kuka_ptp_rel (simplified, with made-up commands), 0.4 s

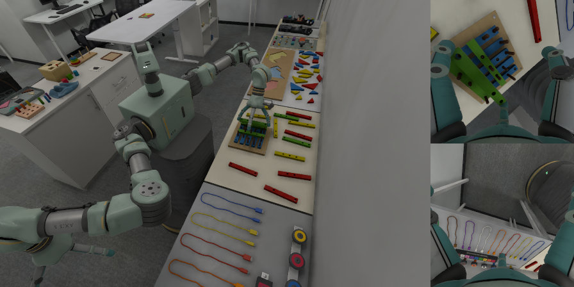R joints 105 24 66 111 26 126 -94, 165 -587 197, 0 0 -100, 0 100 0, 142, tips 0 -108 127, 96 55 129, -96 55 129. L joints 112 73 -105 127 -90 78 -53, 378 244 115, 7 -47 -88, 13 -87 47, 142, tips 0 80 146, 80 -40 142, -80 -40 142. Torso joints 250. Base. Camera 621 -488 838, -36 55 -75, 87 49 -5

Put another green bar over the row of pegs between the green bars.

L: PTP_REL {A1 -2.34, A2 0.12, A3 -0.83, A4 0.30, A5 -1.47, A6 -2.09, A7 0.42}
